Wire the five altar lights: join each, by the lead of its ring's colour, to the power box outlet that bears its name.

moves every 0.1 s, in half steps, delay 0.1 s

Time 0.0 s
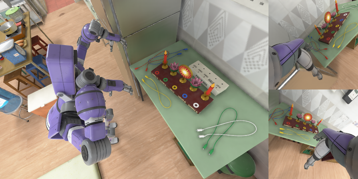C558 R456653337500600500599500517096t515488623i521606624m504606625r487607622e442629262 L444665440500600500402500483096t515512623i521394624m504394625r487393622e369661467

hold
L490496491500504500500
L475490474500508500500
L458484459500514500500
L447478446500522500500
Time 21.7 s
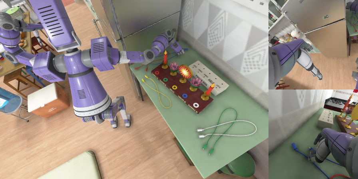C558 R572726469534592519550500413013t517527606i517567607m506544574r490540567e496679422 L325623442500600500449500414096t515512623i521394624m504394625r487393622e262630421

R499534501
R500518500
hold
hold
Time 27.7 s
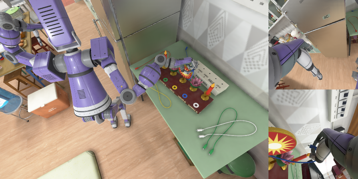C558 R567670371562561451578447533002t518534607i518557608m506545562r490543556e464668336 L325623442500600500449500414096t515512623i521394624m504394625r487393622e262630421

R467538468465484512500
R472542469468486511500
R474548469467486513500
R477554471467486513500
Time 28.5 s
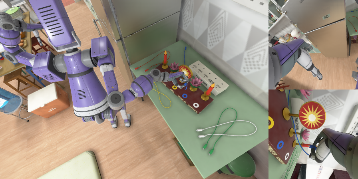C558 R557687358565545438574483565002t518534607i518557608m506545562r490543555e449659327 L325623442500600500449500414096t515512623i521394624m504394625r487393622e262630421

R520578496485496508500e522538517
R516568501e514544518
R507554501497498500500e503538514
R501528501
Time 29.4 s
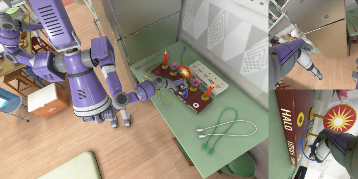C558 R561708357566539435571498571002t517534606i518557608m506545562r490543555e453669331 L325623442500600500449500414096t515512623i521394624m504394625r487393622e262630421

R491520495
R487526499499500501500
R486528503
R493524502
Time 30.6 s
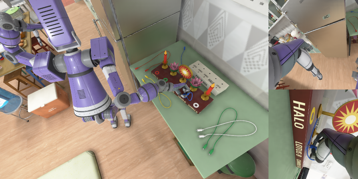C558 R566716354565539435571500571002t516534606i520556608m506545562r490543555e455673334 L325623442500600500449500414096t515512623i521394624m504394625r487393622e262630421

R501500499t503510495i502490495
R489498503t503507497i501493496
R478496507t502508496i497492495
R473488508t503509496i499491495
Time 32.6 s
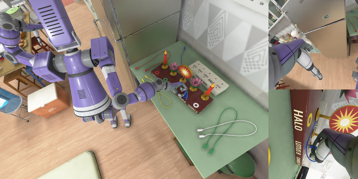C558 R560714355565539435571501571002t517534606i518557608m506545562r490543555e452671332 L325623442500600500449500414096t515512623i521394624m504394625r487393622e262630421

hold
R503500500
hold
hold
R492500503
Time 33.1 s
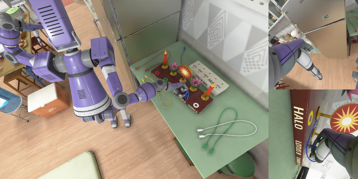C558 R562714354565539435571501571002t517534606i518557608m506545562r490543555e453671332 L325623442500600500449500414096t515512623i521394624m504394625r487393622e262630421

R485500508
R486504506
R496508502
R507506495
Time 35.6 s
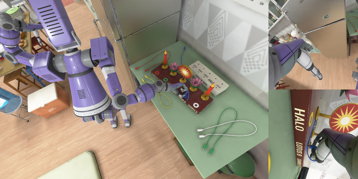C558 R561715355566539436571495571002t516534606i520557608m506545562r490543555e450675333 L325623442500600500449500414096t515512623i521394624m504394625r487393622e262630421

R500504500501500499500
R500506500
R500508500t503508496i501491495
R500508500t503509495i501490494
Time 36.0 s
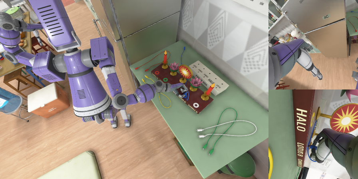C558 R562716355567539436571494571002t516534606i520557608m506545562r490543555e450676334 L325623442500600500449500414096t515512623i521394624m504394625r487393622e262630421

R500510500t503511494i501489493
Rt504512494i502487493
R499508501t504514493i503486492
R499506501501500499500t504515492i503485491
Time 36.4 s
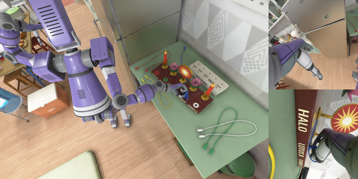C558 R562717355567539436571494571002t516534606i518557608m506545562r490543555e450677334 L325623442500600500449500414096t515512623i521394624m504394625r487393622e262630421

hold
hold
hold
R499508499
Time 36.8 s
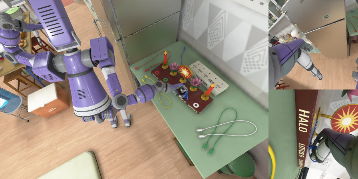C558 R562717355567538437570493571001t515535606i519557608m506545562r490543555e449678334 L325623442500600500449500414096t515512623i521394624m504394625r487393622e262630421

R499510499
R499512499
R499512501
R497514500503500500500
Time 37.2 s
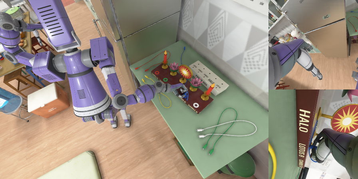C558 R562717355567538437570493571001t515535606i519557608m506545562r490543555e449678335 L325623442500600500449500414096t515512623i521394624m504394625r487393622e262630421

R499514499
R499516499
R500518500
hold
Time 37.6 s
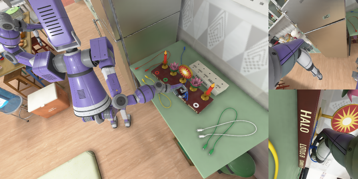C558 R562718355568538437570492571001t515535606i519557608m506545562r490543555e449679335 L324623442500600500449500414096t515512623i521394624m504394625r487393622e262630421

hold
R499510499t507515492
R499506499
R500502500499502501500
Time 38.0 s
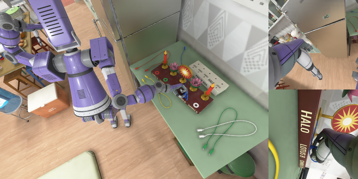C558 R561718355568539437570492571001t514535606i519557608m506545562r490543555e449679335 L324623442500600500449500414096t515512623i521394624m504394625r487393622e262630421

R500500500497502503500
R500498500
R500498500
Rt504514492i502487492
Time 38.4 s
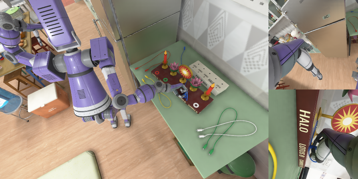C558 R561717355567539436571494570002t517534606i519556608m506545562r490543555e449678334 L325623442500600500449500414096t515512623i521394624m504394625r487393622e262630421

Rt503509495i501491495
Rt503507497i501493497
Rt503509496i502492496
Rt502508496i501493496
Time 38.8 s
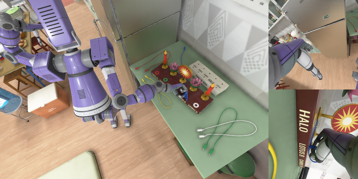C558 R561717355567539436571494570002t518534606i519557608m506545562r490543555e449678334 L325623442500600500449500414096t515512623i521394624m504394625r487393622e262630421

Rt501503499i500497499
Rt500499500i499500500
Ri500501500
Rt500498499i500502499
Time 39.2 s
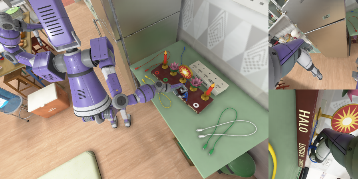C558 R561717355567539436571494570003t518533607i519557609m506545562r490543555e449678334 L325623442500600500449500414096t515512623i521394624m504394625r487393622e262630421

Rt500498499i500502499
Rt500494499i499507499m500499502r500499502
Rt499488500i498512500m500498506r500499505
Rt498486501i498516500m500498507r500497506
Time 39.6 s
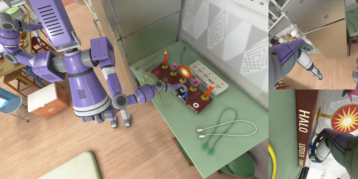C558 R561717355567539436571494570006t517531606i519559608m506545562r490543556e449678334 L325623442500600500449500414096t515512623i521394624m504394625r487393622e262630421

Rt497485507i497517504m500499507r500498507
Rt498486513i498517512m500500506r500499505
Rt499491512i499511512r500500504
Rt499494508i500506508m500500503
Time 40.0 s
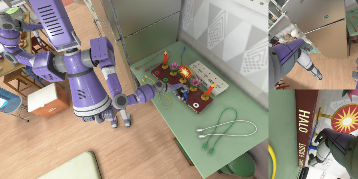C558 R561717355567539436571494570035t515512613i515581613m506543571r490540564e449678334 L325623442500600500449500414096t515512623i521394624m504394625r487393622e262630421

Rt500498502
Rt499499501
Rt501500500
hold
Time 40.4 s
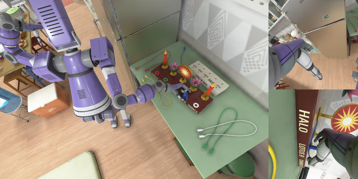C558 R561717355567539436571494570043t514507620i515587621m506543574r490540566e449678334 L325623442500600500449500414096t515512623i521394624m504394625r487393622e262630421

hold
R500498500
R497486503503500503500
R495472506507504507500
R488468510516510512500
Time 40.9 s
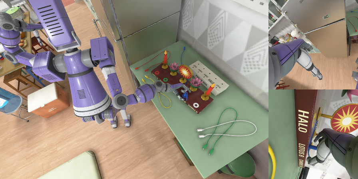C558 R561716355566540437571494570043t515507620i515587621m506543574r490540566e450677334 L325623442500600500449500414096t515512623i521394624m504394625r487393622e262630421

R484470515523514516500
R482472516528516520500
R482474516529516524500
R484478515529516524500
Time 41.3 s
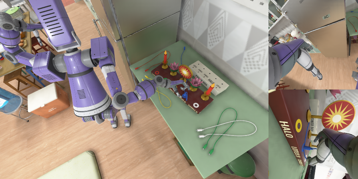C558 R558711357558553438576492564043t515507620i515587621m506543574r490540566e453668331 L325623442500600500449500414096t515512623i521394624m504394625r487393622e262630421

R485478516529516521500
R484478515529516521500
R484480515529516521500
R484480515528516520500
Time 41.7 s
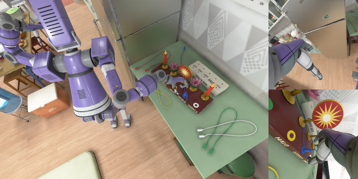C558 R554707361538576447585493551043t515507620i515587621m506543574r490540566e456658329 L325623442500600500449500414096t515512623i521394624m504394625r487393622e262630421

R484478515525514520500
R484478515522512517500e506494503
R488482513516510512500e500508503
R492492509e499510501
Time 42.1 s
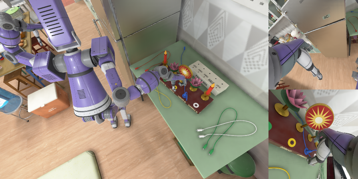C558 R550703365522588459591496541043t515507620i515587621m506543574r490540566e458654329 L325623442500600500449500414096t515512623i521394624m504394625r487393622e262630421

hold
hold
hold
R503508497493496496500t500504494i500495492
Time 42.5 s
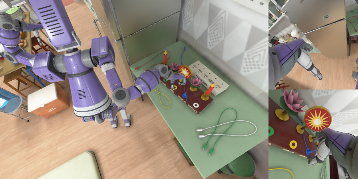C558 R548702366519590462592497539043t515507620i515587621m506543574r490540566e458655329 L325623442500600500449500414096t515512623i521394624m504394625r487393622e262630421

R506518497487492491500t501511486i501489486
R507526495480488487500t501511487i501489488
R508526497475486483500t501510492i502490494
R508526497471484482500t501508498i501491499
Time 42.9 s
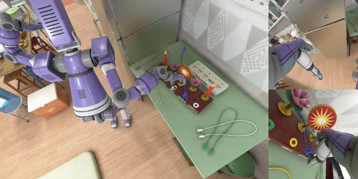C558 R550705365528584454589495545027t516518608i516576608m506543574r490540566e457657329 L325623442500600500449500414096t515512623i521394624m504394625r487393622e262630421

R506526497469482480500t501504499i501495499
R507524495471482479500i500495500
R507524495472484480500
R507524493469484480500t499501500i500498500
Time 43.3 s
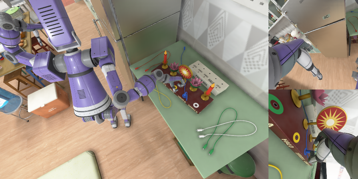C558 R552710364545568442582494557018t517523606i517568608m506543574r490540566e455664330 L325623442500600500449500414096t515512623i521394624m504394625r487393622e262630421

R508524491471484482500t500503500
R512524490472484480500t500504500
R515524484474484481500t500501499i500497499
R522522476480488487500t500505498i501493497m500500498r500500498
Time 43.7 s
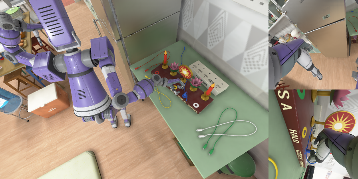C558 R555714362561547436574496567014t517526606i517567608m506543574r490540566e451671332 L325623442500600500449500414096t515512623i521394624m504394625r487393622e262630421

R528520472485492492500t500501500i500499500m500501500r500500501
R531514472t501505499i501497499m500500499r500500499
R526506475t500499501i499504502m500500502r500500501
R513500485m500500501
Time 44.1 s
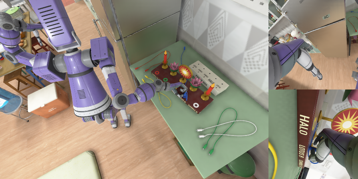C558 R561717356566538435571499571009t517529605i518563607m506543573r490540565e451675333 L325623442500600500449500414096t515512623i521394624m504394625r487393622e262630421

Rr500500501
R500500500
hold
Rt500502500i500497500
Rt501505500i501495500
Ri501495500
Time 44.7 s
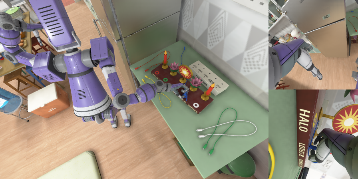C558 R562717355566538435571498571011t517528606i517565608m506543574r490540566e452675334 L325623442500600500449500414096t515512623i521394624m504394625r487393622e262630421

Rt500503500i501495500
Rt500497500i501495500
Ri500495500
Ri500495500
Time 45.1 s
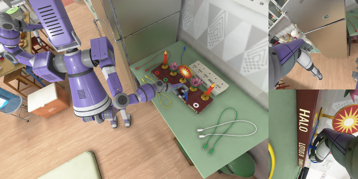C558 R562717355566538435571498571006t518530606i519559608m506543574r490540566e452675334 L325623442500600500449500414096t515512623i521394624m504394625r487393622e262630421

Ri500495500
Rt500501500i500498499
Rt500507498i501495496m500500498r500500498
Rt501512495i502491493m500500497r500500497
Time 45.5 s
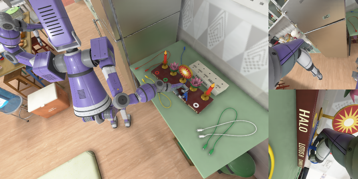C558 R562717355566538435571498571006t518529606i519556608m506543574r490540566e452675334 L325623442500600500449500414096t515512623i521394624m504394625r487393622e262630421

Rt501515493i503487491m500500497
Rt501512494m500500497r500500497
R500500500t501514493i503485491m500500497r500500497
Rm500500497
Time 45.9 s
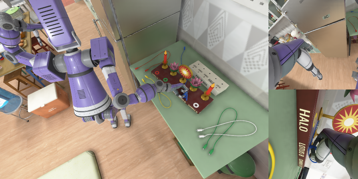C558 R562717355566538435571498571001t518533606i519555607m506544571r490540563e452675334 L325623442500600500449500414096t515512623i521394624m504394625r487393622e262630421

Ri503484491m500500497r500500497
Rm500500497
Ri503484490m500500497r500501497
R501500499
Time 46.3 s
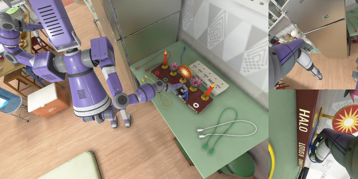C558 R562717355566538435571498571001t518534606i519556608m507544566r490540559e452675334 L325623442500600500449500414096t515512623i521394624m504394625r487393622e262630421

R501498499m500500497r500501498
R501496499
R500494500
R500492500m500501499r500501499
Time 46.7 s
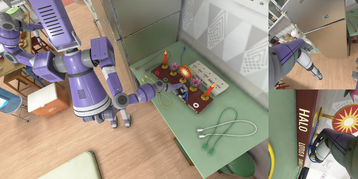C558 R562717355566539435571499571001t518534606i519556608m507544564r490541557e452675333 L325623442500600500449500414096t515512623i521394624m504394625r487393622e262630421

hold
hold
hold
R500496500501496499500
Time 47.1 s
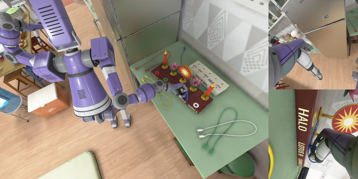C558 R562717355566538435571499571002t519533606i519555608m507545563r490542556e452674333 L325623442500600500449500414096t515512623i521394624m504394625r487393622e262630421

R500498500501490499500
R500500500500482500500
R500502500500476500500
R500502500500470500500
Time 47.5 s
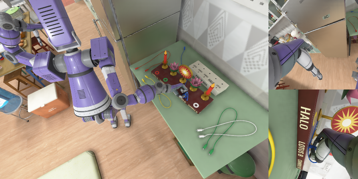C558 R562717355571538441564498577001t518534606i519555608m507545563r490542556e450674332 L325623442500600500449500414096t515512623i521394624m504394625r487393622e262630421

R500502500500468500500
R501502499500466500500
R500502500500466500500
R500502500501466501500
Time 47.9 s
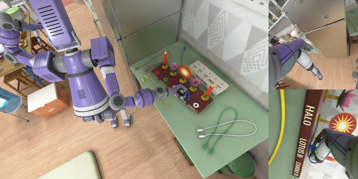C558 R562717355582538457547498588001t518534606i519556608m507545563r490542556e447672331 L325623442500600500449500414096t515512623i521394624m504394625r487393622e262630421

R501502499501466501500
R503502500500466500500
R503502500500466500500
R500502500500468500500
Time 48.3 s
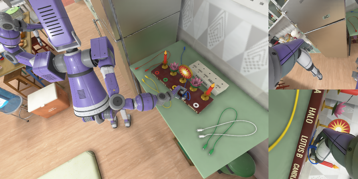C558 R563717356590538481522499598001t517534606i519556608m507545563r490542556e446672331 L325623442500600500449500414096t515512623i521394624m504394625r487393622e262630421

R500502500501470499500
R503502500501476499500
R503500500500484500500
R503500500500492500500
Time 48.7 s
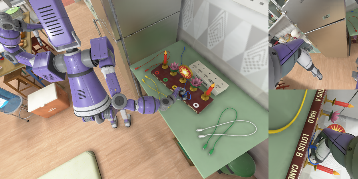C558 R563717357593538499502498600001t517534606i519556608m507545563r490542556e449673332 L325623442500600500449500414096t515512623i521394624m504394625r487393622e262630421

hold
hold
R501500501500494500500
R501498501500488500500
